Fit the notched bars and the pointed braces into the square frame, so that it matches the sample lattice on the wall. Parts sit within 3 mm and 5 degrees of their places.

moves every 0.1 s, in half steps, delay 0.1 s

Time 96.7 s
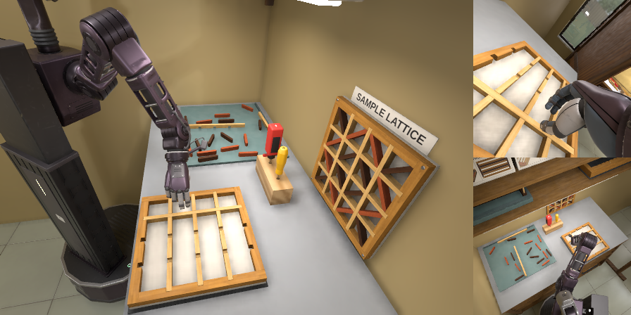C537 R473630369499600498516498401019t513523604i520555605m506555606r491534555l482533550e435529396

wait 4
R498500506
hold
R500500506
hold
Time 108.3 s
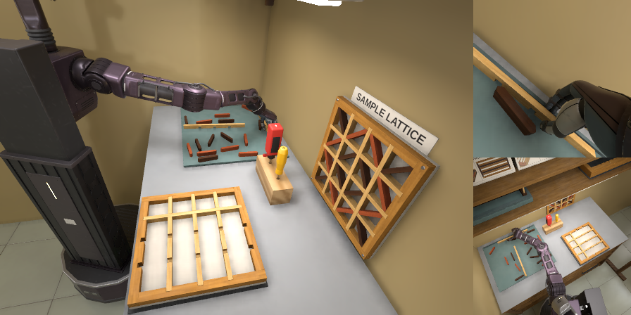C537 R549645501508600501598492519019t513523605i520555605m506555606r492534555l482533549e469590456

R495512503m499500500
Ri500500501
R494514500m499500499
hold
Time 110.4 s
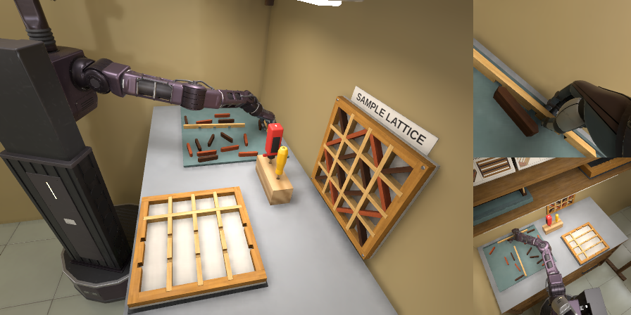C537 R549645501518598503597482518009t513528605i520550606m506550606r492534555l482533550e469587452

Rt501510497i499497499m499497498r500500498l500500498
Ri499497499
Ri499495498m500496498r500500498l500500498
Rr500500498l500500498
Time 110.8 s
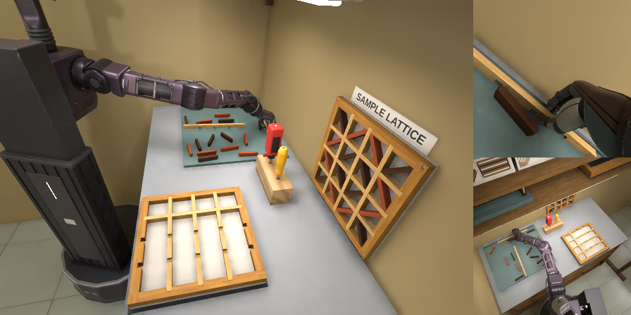C537 R549645501518598503597482518008t513529605i520550606m505550606r492534553l482533548e469587452

Rr500500498
R494498498r500500498l500500498
R492498500
R490498499t500508498r500500498l500501498
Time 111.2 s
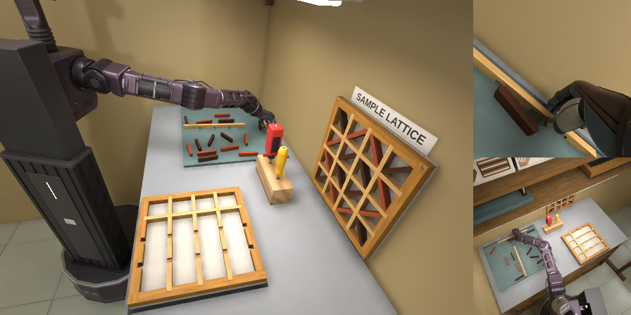C537 R549645501518598503597482518008t513529605i520550605m505550605r492534551l482533546e469587452

R488498498
R486498498
R486500498t500509497i500496499r500501499
hold
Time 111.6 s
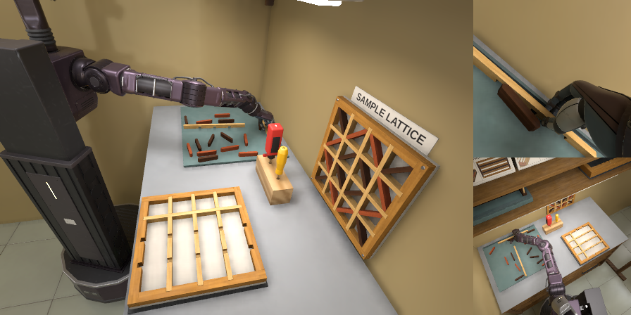C537 R547645501518598503597481518008t513529605i520549605m505550605r492534549l482534544e469584451

R494498498
hold
Rr500501499
hold
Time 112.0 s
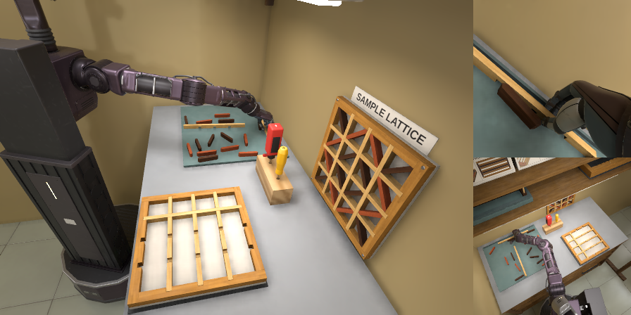C537 R546645501518598503597482518008t513529605i520550606m505550605r492535549l482534544e470582450

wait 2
Rt500504499i499498499m500498499
Rt500501500i500499500m500499500
Rt500498500i500502500m500502500
Rt500496500i500504500m500505500
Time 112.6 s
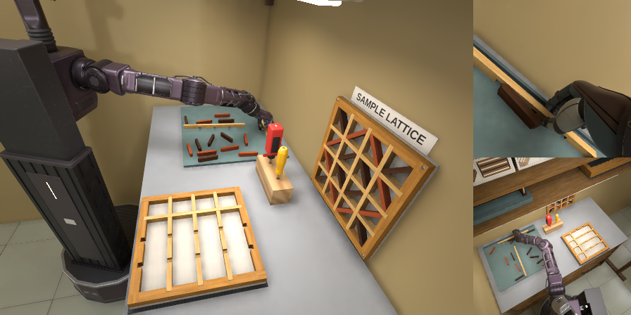C537 R546645501518598503597482518009t513528605i520550606m505550605r492535548l482534544e470582450

R496500499t500495500i500506500m500506500r500500501l500500501
Ri500504500m500503500
Rt500498500r500499505l501498503
Rr500500504
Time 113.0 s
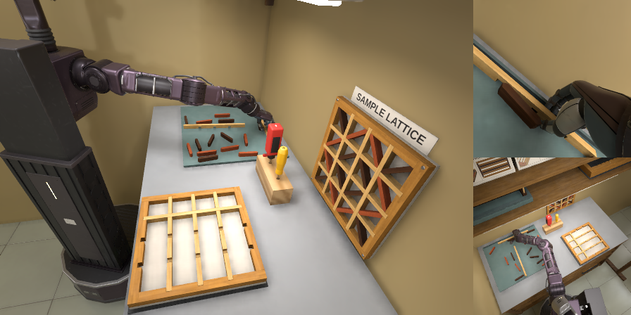C537 R546645501518598503597482518019t513524605i520556606m505556605r492535549l482534545e470582450

Ri500499500r500500503l500499503
Rr500500502
hold
Rl500500502
R498498499501500504500r500500501
